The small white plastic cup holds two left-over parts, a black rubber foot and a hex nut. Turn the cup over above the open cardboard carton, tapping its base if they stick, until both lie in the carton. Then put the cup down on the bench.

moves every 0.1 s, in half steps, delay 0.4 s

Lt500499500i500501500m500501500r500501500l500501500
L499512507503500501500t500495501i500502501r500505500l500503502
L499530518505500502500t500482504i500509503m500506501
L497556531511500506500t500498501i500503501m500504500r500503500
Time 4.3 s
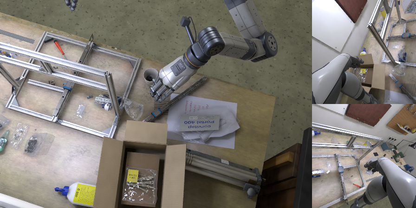C569 R452717425500600499411500455096t515488623i521606624m504606625r487607622l472604602e450672501 L518731356500600500590500545096t515512623i521394624m504394625r487393622l472396602e592721382

L498578544520498511500i500501500
L497594551528498515500
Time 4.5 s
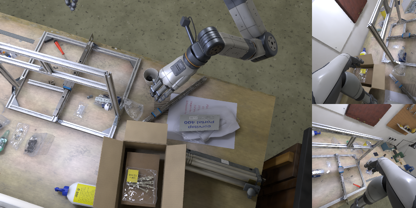C569 R452717425500600499411500455096t515488623i521606624m504606625r487607622l472604602e450672502 L518732356500600500590500545096t515511623i521395624m504394625r487394622l472397603e592721382

L496598553533498517500
L496604553535496518500
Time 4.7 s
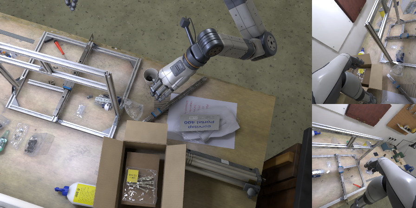C569 R452717425500600499411500455096t515488623i521606624m504606625r487607622l472604602e450672501 L517736358499600503590500545089t515502626i521400626m504397626r487398622l472398604e593723384

L496608553538496519500
L496608553539498521500
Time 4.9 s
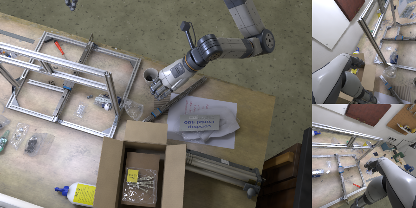C569 R452717425500600499411500455096t515488623i521606624m504606625r487607622l472604602e450672501 L517745364493599512589501545092t515506625i521399626m504399625r488398622l472399604e594729391

L494608554539498521500
L492608551536496520500
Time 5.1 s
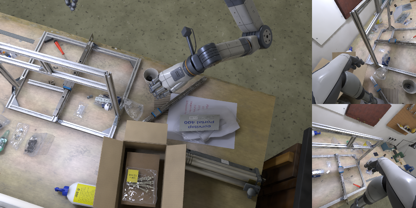C569 R452717425500600499411500455096t515488623i521606624m504606625r487607622l472604602e450672501 L516756370487596525589500546094t515508624i521399625m504398625r488398622l472399604e595735400

L492608549533496517500
L490600545527498513500
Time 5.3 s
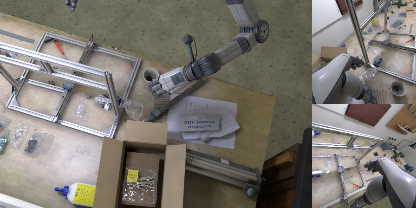C569 R452717425500600499411500455096t515488623i521606624m504606625r487607622l472604602e450672501 L515771378477588541588501547094t515508624i521398625m504398625r488398622l472399604e595741413

L490586539519498510500
L490570530511500506500
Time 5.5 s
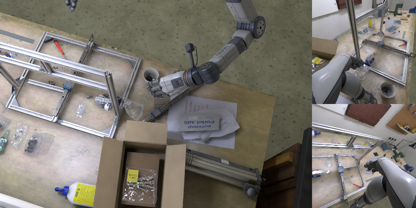C569 R452717425500600499411500455096t515488623i521606624m504606625r487607622l472604602e450672501 L514779383472582550588500548094t515508624i521398625m504398625r488398622l472399604e595743417

L492548518503500503500
L496530510
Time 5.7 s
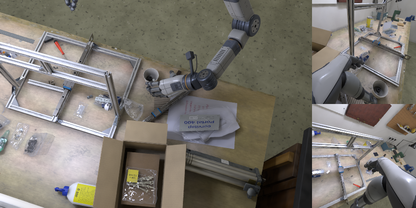C569 R452717425500600499411500455096t515488623i521606624m504606625r487607622l472604602e450672501 L513791389466573560587500549094t515508624i521398625m504398625r488398622l472399604e591745422

hold
hold
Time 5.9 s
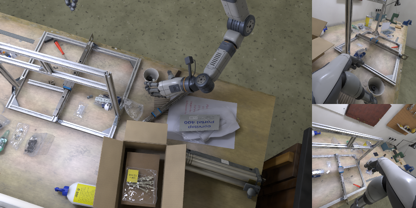C569 R452717425500600499411500455096t515488623i521606624m504606625r487607622l472604602e450672501 L511801393463567564587500550094t515508624i521398625m504398625r488398622l472399604e586749424

hold
L500500500
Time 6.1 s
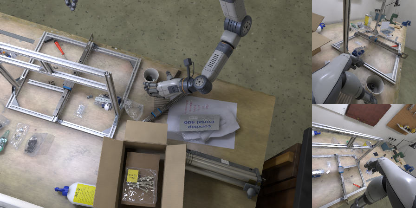C569 R452717425500600499411500455096t515488623i521606624m504606625r487607622l472604602e450672501 L510804394463567565587500550094t515508624i521398625m504398625r488398622l472399604e585749424

L498502501t500496500i500506500m500505500r500505500l500504502
L495512509
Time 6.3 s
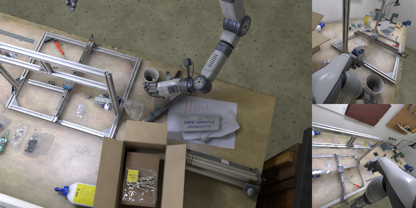C569 R452717425500600499411500455096t515488623i521606624m504606625r487607622l472604602e450672501 L510805395463567564587500550094t515508624i521398625m504398625r488398622l472399604e584749425

L490524517t500496500m500505500r500505500e499500496
L481540529t500496500i500503500m500504500r500504500l501503501e496502495
L477552535t500499500i500501500m500501500e488506496
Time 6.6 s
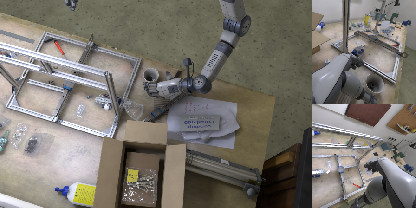C569 R452717425500600499411500455096t515488623i521606624m504606625r487607622l472604602e450672501 L510805395463567564587500550092t515507625i521400625m504399625r488399622l472400604e584749425

L477550533t500489501i500506501m500503500r500502500l500502501e481508501
L484540526t500499500i500501500m500501500e484506498
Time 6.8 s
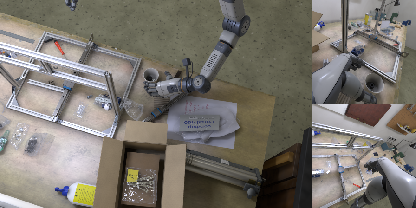C569 R452717425500600499411500455096t515488623i521606624m504606625r487607622l472604602e450672501 L510807396463567564587500550085t515504625i521404625m504403625r488402622l472402606e584750425

L491524516t500491501i500505501m500503500e491502495
L497512508t500503500i500499500m500501500e500500494
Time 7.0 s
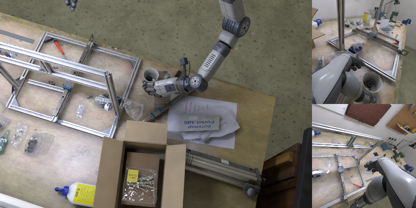C569 R452717425500600499411500455096t515488623i521606624m504606625r487607622l472604602e450672501 L507812400463567564587500550082t515502625i521406625m504405625r488405622l472404606e584750424

Lt500503499i500498499
Li500497499m500499500
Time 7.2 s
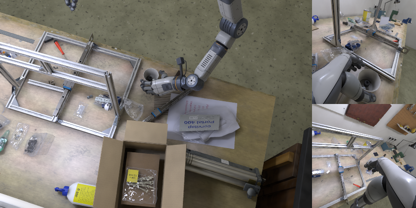C569 R452717425500600499411500455096t515488623i521606624m504606625r487607622l472604602e450672501 L505817403463567564587500550076t515498625i521408626m504406625r488406622l472404607e582751424

L500500500
hold
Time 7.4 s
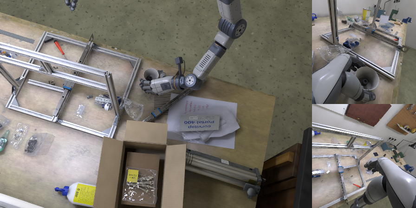C569 R452717425500600499411500455096t515488623i521606624m504606625r487607622l472604602e450672501 L504819404463567564587500550072t515496625i521409626m504407625r488406622l472405607e581751424

Lt500495500i500506500m500505500r500505500l500504502
Lt500494500
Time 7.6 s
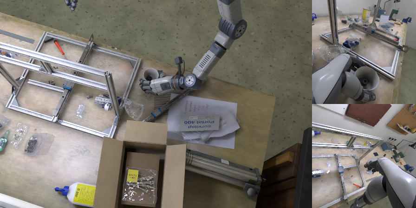C569 R452717425500600499411500455096t515488623i521606624m504606625r487607622l472604602e450672501 L504819404463567564587500550076t515499625i521408625m504407625r488406622l472405607e581751423

Lt500494500i500506500m500505500r500505500l501504501
Lt500495500i500506500m500505500r500505500l501507501
Lt500495500i500506500m500505500r500505500
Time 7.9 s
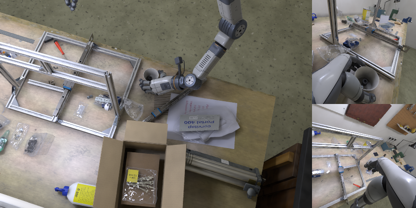C569 R452717425500600499411500455096t515488623i521606624m504606625r487607622l472604602e450672501 L504819404463567564587500550078t515500624i521407625m504407625r488406622l472405607e581751424

Lt500495500i500506500m500505500r500505500l500506500
Lt499500500i500501500m500505500r500505500l500504500
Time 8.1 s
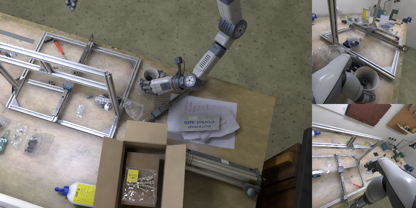C569 R452717425500600499411500455096t515488623i521606624m504606625r487607622l472604602e450672501 L504819404463567564587500550070t515496624i521411625m504410625r488409622l472408608e581751424

Lt500501500m500505500r500505500l500504500
Lm500505500r500505500l500505500
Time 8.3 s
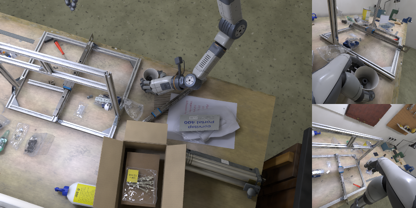C569 R452717425500600499411500455096t515488623i521606624m504606625r487607622l472604602e450672501 L504819404463567564587500550065t515493624i521414625m504413625r488412622l473412609e581751424

Lt500495500i500502500m500499500r500504500l500502500
Lt500489500i500504500m500499500r500503500
